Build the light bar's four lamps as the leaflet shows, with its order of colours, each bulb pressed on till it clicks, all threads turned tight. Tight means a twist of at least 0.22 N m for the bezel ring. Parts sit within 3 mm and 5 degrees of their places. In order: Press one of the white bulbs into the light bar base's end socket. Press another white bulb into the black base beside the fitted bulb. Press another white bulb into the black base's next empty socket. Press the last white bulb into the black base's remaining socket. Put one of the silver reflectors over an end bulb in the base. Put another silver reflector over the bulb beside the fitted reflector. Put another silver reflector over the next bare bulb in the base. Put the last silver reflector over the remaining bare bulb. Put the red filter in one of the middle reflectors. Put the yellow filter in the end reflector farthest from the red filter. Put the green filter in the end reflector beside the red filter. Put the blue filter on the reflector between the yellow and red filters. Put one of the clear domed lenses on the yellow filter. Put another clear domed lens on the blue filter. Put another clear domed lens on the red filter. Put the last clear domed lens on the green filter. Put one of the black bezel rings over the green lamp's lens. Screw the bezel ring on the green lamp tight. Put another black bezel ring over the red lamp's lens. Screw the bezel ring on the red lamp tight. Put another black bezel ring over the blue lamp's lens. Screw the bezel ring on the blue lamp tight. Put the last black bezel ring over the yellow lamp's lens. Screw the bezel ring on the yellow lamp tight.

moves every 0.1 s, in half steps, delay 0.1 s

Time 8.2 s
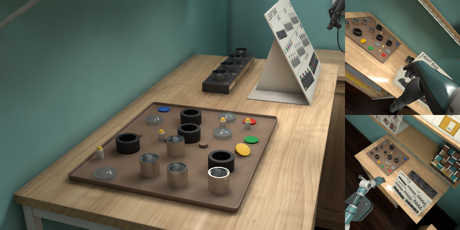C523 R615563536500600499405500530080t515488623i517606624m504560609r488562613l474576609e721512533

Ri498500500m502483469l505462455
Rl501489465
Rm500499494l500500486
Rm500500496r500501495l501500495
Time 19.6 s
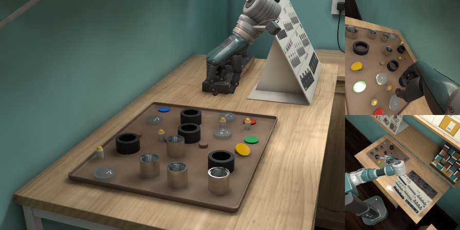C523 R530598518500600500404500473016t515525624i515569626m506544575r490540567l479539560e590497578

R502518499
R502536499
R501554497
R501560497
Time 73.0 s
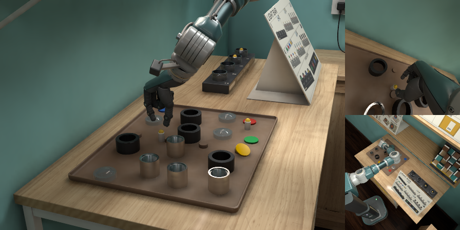C523 R489611502500600500428500569017t515524625i515570626m506543574r490540566l479539560e552532549

R508508499
R512520497
R510526498
R504526498
R502522499
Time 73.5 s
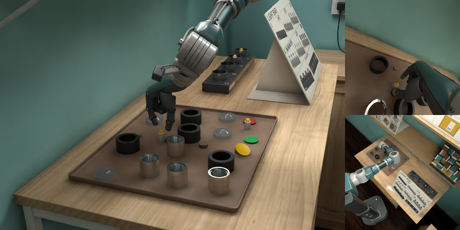C523 R490615502500600500428500569017t515524625i515570626m506543574r490540566l479539560e552533548

R502516499
R503508501
hold
hold
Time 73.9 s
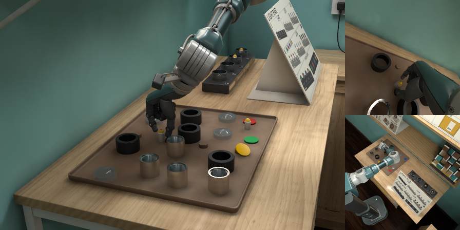C523 R490619502500600500428500569017t515524625i515570626m506543574r490540566l479539560e551534547

hold
Rt500504500i500496500
Rt500507500i500494500
Ri500494500
Rt500506500i500494500
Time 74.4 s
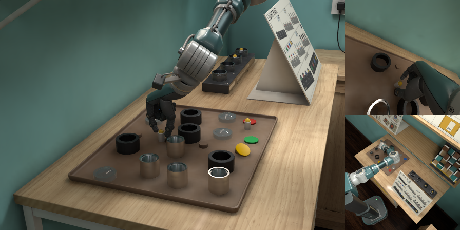C523 R490618502500600500428500569011t515529625i515565626m506543574r490540566l479539560e551534547

Rt500506500i501493500
Rt500506500i501493500
Rt500502499i500497499
Rt501508497i501492497m500500499l500500499
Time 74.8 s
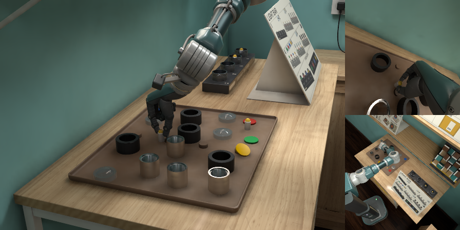C523 R490618502500600500428500569004t515533625i516560627m506543574r490540566l479539560e551534547

Rt501514495i502487495m500500497r500500497l501500497
Rt502517494i503484494
Rm500500497r500500497l501501497
Rm500500497r500500497l501501497
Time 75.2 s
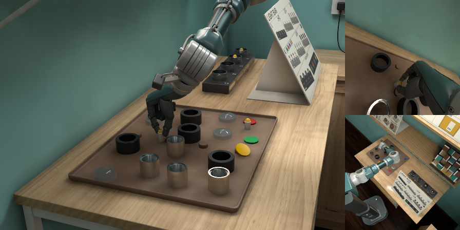C523 R490618502500600500428500569002t515534624i516559626m506543572r490540563l479539557e551534547

Rm500500497
Ri502484494m500500497r500500497l500500498
hold
R504494500m500500497r500501497l500500498
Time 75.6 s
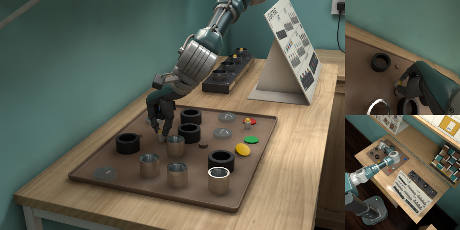C523 R490618502500600500428500569002t515534624i516559626m506544568r490540560l479540554e551534547

R505478502500506500500
R508458509500514500500m500500497l500501498
R515440530500522500500m500500497r499501498
R528434555500528500500
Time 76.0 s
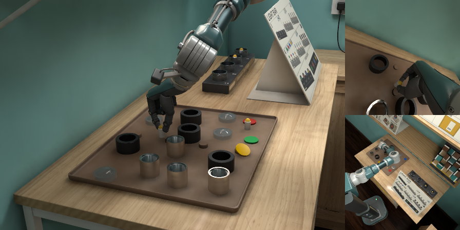C523 R490613503500600500432500574002t515534624i516559626m506544565r491541557l479540552e553532550

R539442579500530500500
R547456593500530500500m500501499r500501499l500501500
R550470600500530500500e548474564
R550478600500530500500e550478561
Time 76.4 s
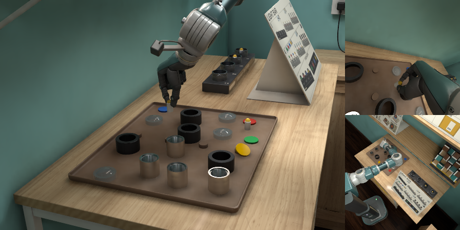C523 R498602520499600500450500586002t515534624i516559626m507544563r490542556l478541551e561526562

R551486602499530498500e553482556
R551490602499530498500
R552494604500530500500
R552496604502530499500
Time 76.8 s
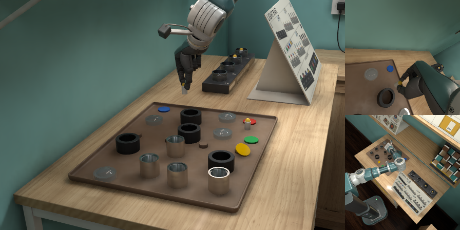C523 R508599541500600500470500595003t515534624i516559626m507545563r490543556l478542551e573521574

R551498602502530499500
R551498602500530500500e560484537
R551498602500530500500e558490534
R551498602499530498500
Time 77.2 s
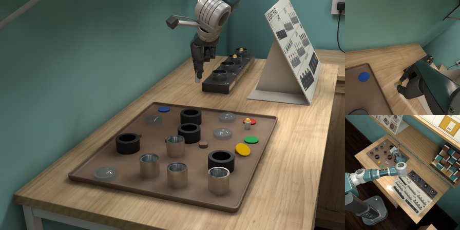C523 R518599563499600500491500600003t515534624i516559626m507545563r490543556l478542551e586517582

R549500603500530500500
R549500603502530499500
R551498602502530499500
R550498600500530500500e544498516
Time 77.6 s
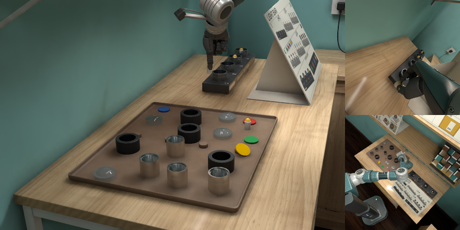C523 R528599585500600500513500599003t515534624i516559626m507545563r490543556l478542551e597514586

R550500600500530500500e543500514
R550500600500530500500e535502511
R547502599502530499500e527502508
R543504590502528499500e516510506
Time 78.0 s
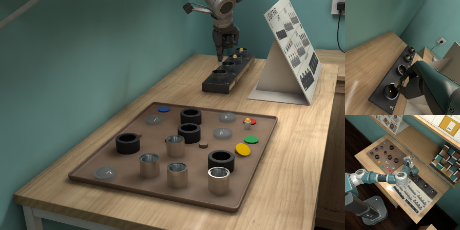C523 R538599607500600500534500594003t515534624i516559626m507545563r490543556l478542551e606513589

R535512570502522499500
R524516546500516500500
R511510521500510500500
hold
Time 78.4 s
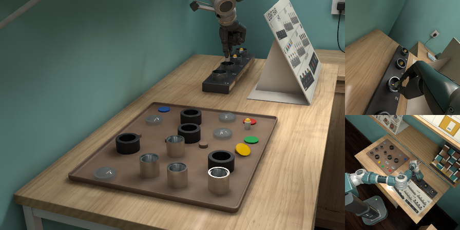C523 R545602621500600500547500588003t515534624i516559626m507545563r490543556l478542551e608515590

hold
hold
hold
hold
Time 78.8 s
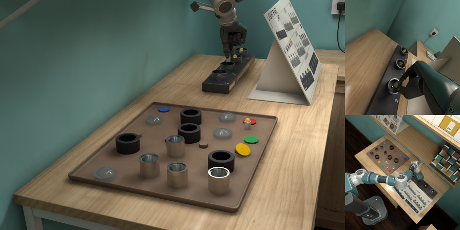C523 R545602621500600500548500588003t515534624i516559626m507545563r490543556l478542551e607515590

R500500496
R499500494
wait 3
R498508494
R495518493
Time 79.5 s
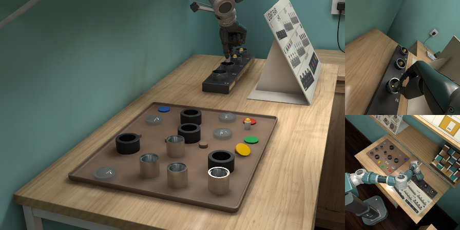C523 R545602621500600500548500588003t515534624i516559626m507545563r490543556l478542551e607516590

R495522493
R498518496
R501514497
R504510498
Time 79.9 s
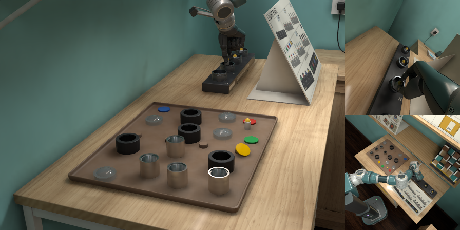C523 R544607620500600500548500588003t515534624i516559626m507545563r490543556l478542551e605518589

R506508498
R506508498
R503508497
R501508497
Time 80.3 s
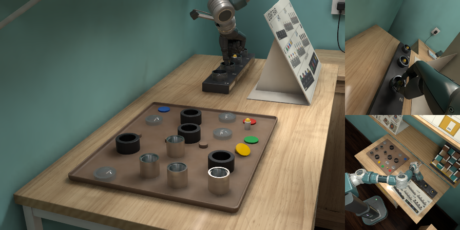C523 R544608620500600500548500588003t515534624i516559625m507545563r490543556l478542551e605518589

hold
hold
R500500496
R500490496
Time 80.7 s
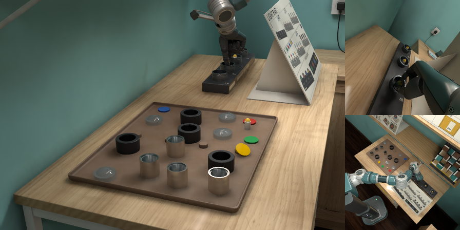C523 R544608620500600500548500588003t515534624i516559625m507545563r490543556l478542551e605518589

R501480497
R501468497
R502468495
R502478495
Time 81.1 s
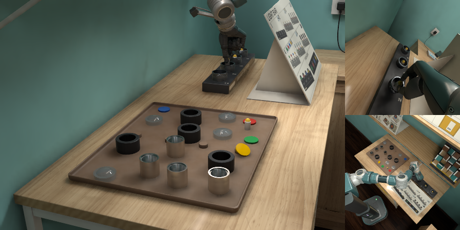C523 R544604620500600500548500588003t515534624i516559625m507545563r490543556l478542551e606516590

R501490497
hold
hold
R500498496
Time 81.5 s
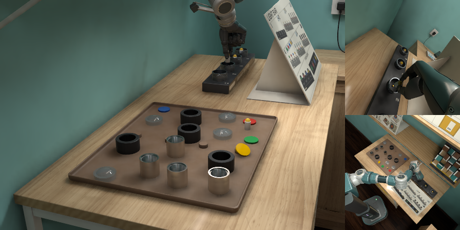C523 R544602620500600500548500588003t515534624i516559625m507545563r490543556l478542551e607515590

hold
Rt503516495
R500502496504500498500
R498512494507500497500
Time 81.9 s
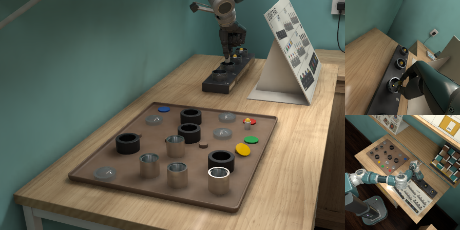C523 R544602620500600500548500588003t516534624i516559625m507545563r490543556l478542551e606515589

R498518494507500495500
R498520494
R501516497502500499500
R503512497
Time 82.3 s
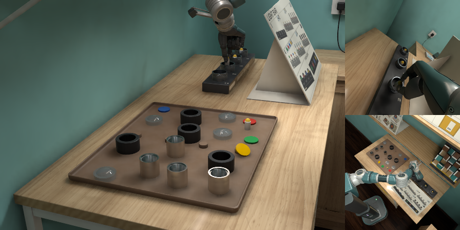C523 R544606620503600504548496588003t516534624i516559625m507545563r490543556l478542551e603517589

R503508497
R504508498
R504508498
R501508497
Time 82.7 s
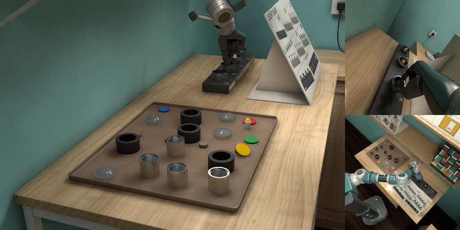C523 R544608620503600504548495588003t516534624i516559625m507545563r490543556l478542551e603518589

hold
hold
R500500496
hold
hold
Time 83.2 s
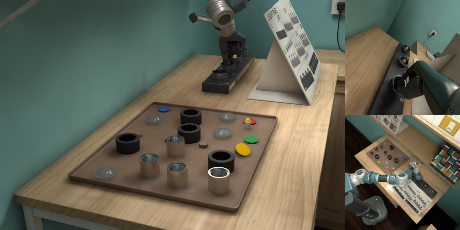C523 R544609620502600504548495588003t516534624i516559625m507545563r490543556l478542551e602518589

R500500496t502524490i504476489m500500501r500500501
R500504496t504533485i507468483
R500510496t504533484i506467482
R500514496m500500499r500501499
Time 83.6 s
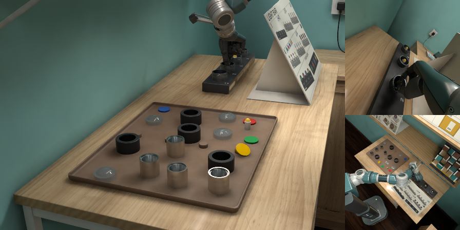C523 R544610620502600504548495587001t515536624i516559625m507545564r490543557l478542551e602518589

R500520496t505532485
R500526496
R498526496
R498524496
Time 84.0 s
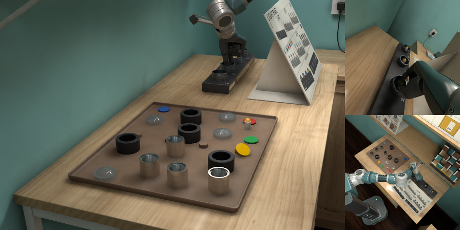C523 R545611620502600505548495587001t515536624i516559625m507545563r490543556l478542551e601519588

R498516496
R498506496
R500498496
R500492496
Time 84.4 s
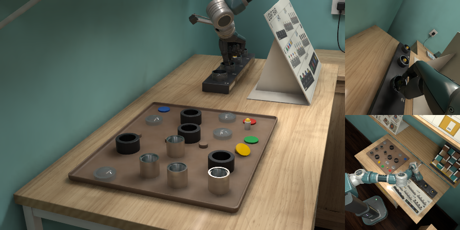C523 R544610620502600504548495587001t515536624i516559625m507545563r490543556l478542551e601519588

R500490496t505532484
hold
hold
R500496496t503526489i505474488
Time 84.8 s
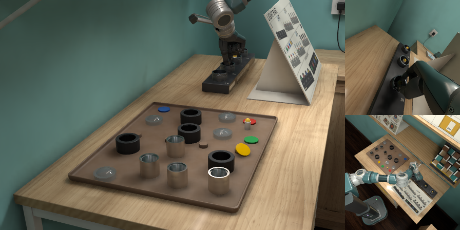C523 R544610620503600504548495588001t515536624i516559625m507545562r490543556l478542551e602518589

R500500496t501509497i502491497
Rt500499500i500501500
Rt500498500i500501500
R500498496t500497500i500501500
R500492496t500496500i500502500e503508501
R499476494t500492500i499506499m500500502r500499501l500499501
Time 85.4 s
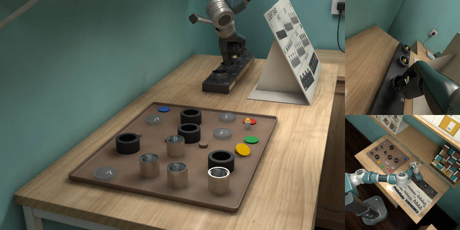C523 R544610620502600504548496588002t515535624i516561626m507545562r490543556l478542551e602518589

R497460484500496500500t500486500i499511499r500500503l500498504
R490462456500486500500t500486501i499508500m500499507r500499504l500499503
R479476426500476500500t500495501i500503501m500500506r500497505l501499505
R469488404500470500500t500501501m500500506r500498506l501499504
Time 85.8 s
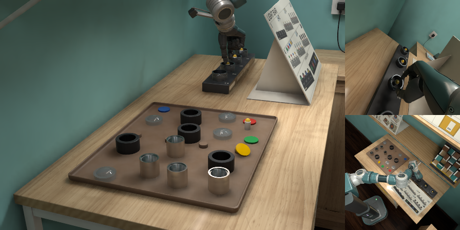C523 R543604614502600504542496591020t515522624i515571625m507544567r490542559l478540554e604515589

R466494392500470500500m500500505l501499504
R469498389498470501500m500499504r500500502
R471500388498470501500m499500502r500500502e467508490
R477498386498470501500m499500501l500500501e465512489
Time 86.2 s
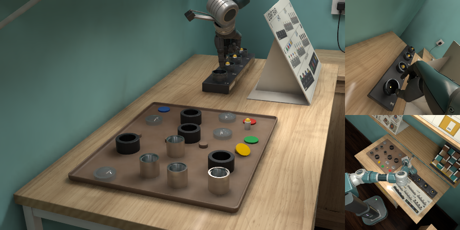C523 R536603593501600504521496598017t515524625i515570626m507543573r490540565l479539559e599514587

R480498384498470501500m500500501e465512489
R488500383497470499500e459512485
R496500384497470499500e458512483
R504500385498470501500e456512480
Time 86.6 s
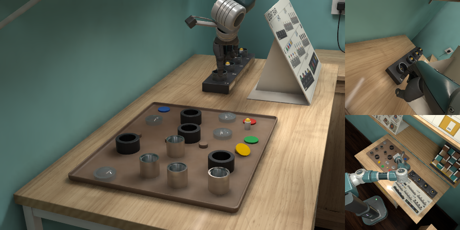C523 R533603569501600503500497600017t515524625i515570626m506543574r490540566l479539560e591516584

R512498386498470501500e459512481
R522500386498470501500e458516479
R530500389498470501500
R537504390497470499500
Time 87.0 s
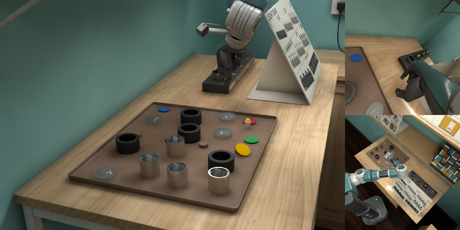C523 R536603545500600502478498598017t515524625i515570626m507543574r490540566l479539560e582519580

R538508392499470498500
R538516396500470500500
R533524405498472501500
R526532430497476499500
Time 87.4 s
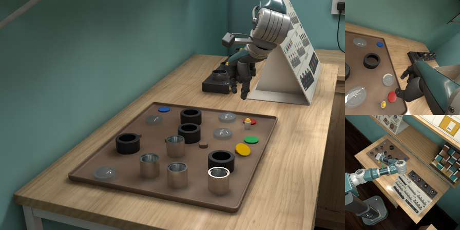C523 R543605524499600501458498591017t515524625i515570626m507543574r490540566l479539560e570523571

R517534458497482499500
R510522483
R505508496
hold
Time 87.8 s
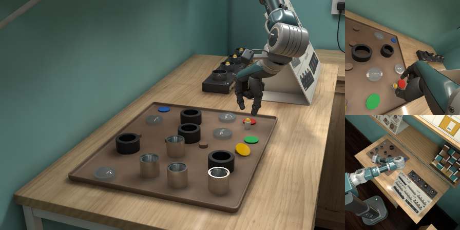C523 R546611516500600500448500586017t515524625i515570626m507543574r490540566l479539560e565525566

hold
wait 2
R503498501
hold
hold
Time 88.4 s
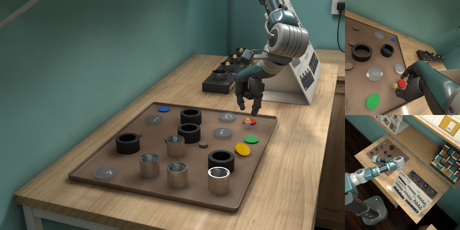C523 R546611516500600500449500586017t515524625i515570626m507543574r490540566l479539560e565525567

hold
R503512501
R503524501
R502530499
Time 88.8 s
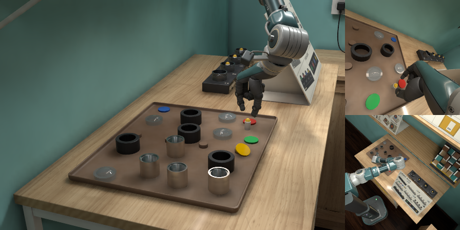C523 R546613516500600500448500586017t515524625i515570626m507543574r490540566l479539560e564525566

R504528498
R504522498
R502516499
R503508501
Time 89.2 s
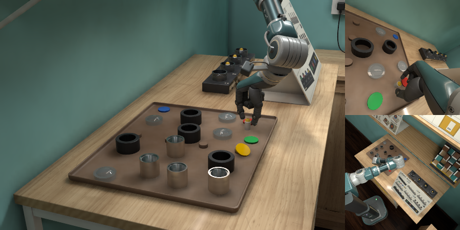C523 R546618516500600500449500586017t515524625i515570626m507543574r490540566l479539560e562527563

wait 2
R502500499
Rt500504500i500495500
Rt500507500i500493500
Ri500493500
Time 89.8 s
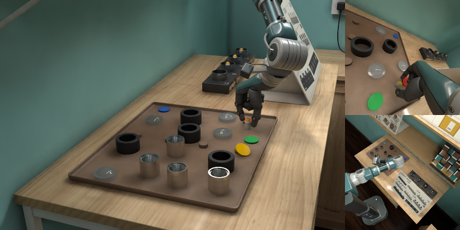C523 R546619516500600500449500586014t515526625i515567626m507543574r490540566l479539560e562527563

Rt500506500i500493500
Rt500506500i501493500
Rt500506499i501493499
Rt500504498
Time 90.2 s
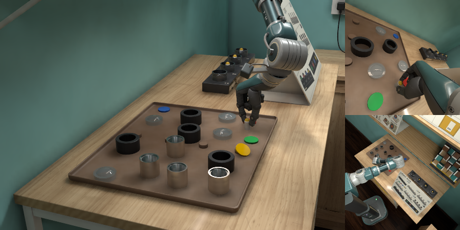C523 R546619516500600500449500586004t515532625i516560627m507543574r490540566l479539560e562527563

Rt501510496i502489496m500500498r500500498l500500498
Rt502516495i503484494m500500497r500500497l501500497
Rt502517495i503484494m500500497
Rt501512496i501489496m500500497r500500497l501501497
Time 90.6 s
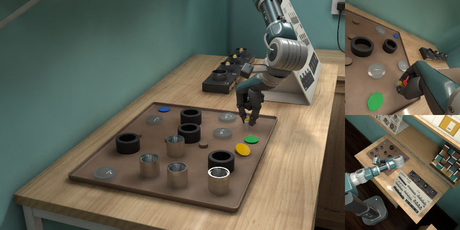C523 R546619516500600500449500586003t515533624i517558626m507544572r490540564l479539558e562527563

Rt501508498i499493498m500500497r500500497
Rm500500497l500500498
Rt502508498m500500497r500500497l500500498
Ri501492497m500500497l500500498
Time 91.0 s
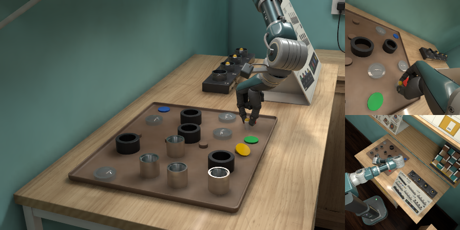C523 R546619516500600500449500586003t514533624i516559626m507544569r490540561l479539555e562527563

R503496501
R500482504500504500500m500501497r499501499l500501499
R495468513501508502500
R482460534501518502500
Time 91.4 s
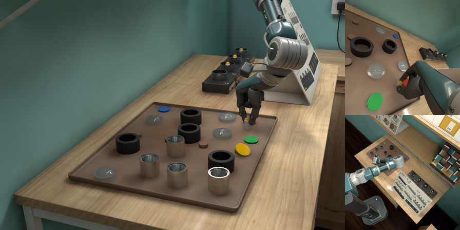C523 R546616517500600500450500587004t515533624i516559626m507544565r490541558l479540553e564526565

R470460557503524501500r500501499l500501499
R458464575502528499500e550482546
R453470583502528499500
R451476587501530502500
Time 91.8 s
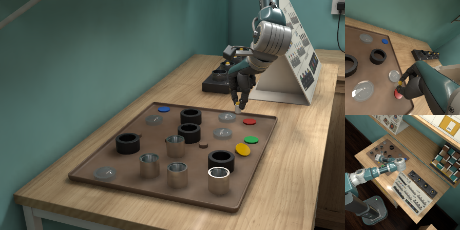C523 R538609529500600501466499594004t515533624i516559626m507545564r490542557l478541552e573522574

R453480588502530504500
R461482591503528501500
R470480596503528501500e536492523
R482480599503528501500
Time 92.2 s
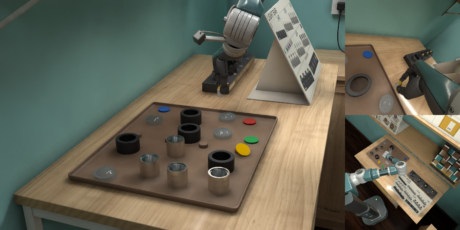C523 R529605548500600502486498599004t515533624i516559626m507545564r490542557l478541552e581519579

R495480600501528502500
R509480601501528502500
R519482599503528501500
R525484598503528501500e540492517
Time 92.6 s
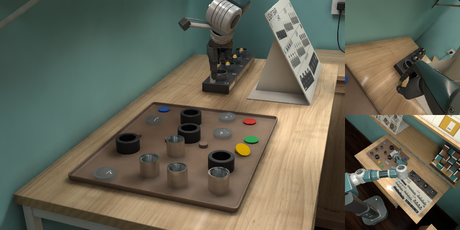C523 R528601570499600503507497600004t515533624i516559626m507545564r490542557l478541552e590515584

R529488597503530501500e540498517
R528494595503530501500
R526502585503526501500
R520514561503520501500
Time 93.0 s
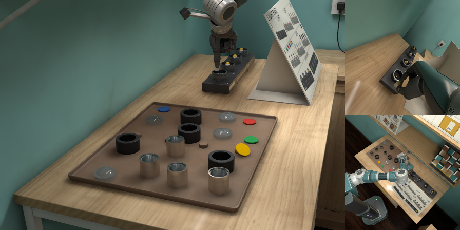C523 R533599590500600504527496596004t515533624i516559626m507545564r490542557l478541552e598514587

R511520536503516501500
R504514514
R501504502500504500500
hold
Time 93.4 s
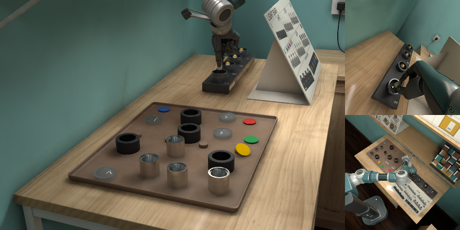C523 R535602597499600505536495593004t515533624i516559626m507545564r490542557l478541552e598515587

hold
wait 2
R500500496
hold
hold
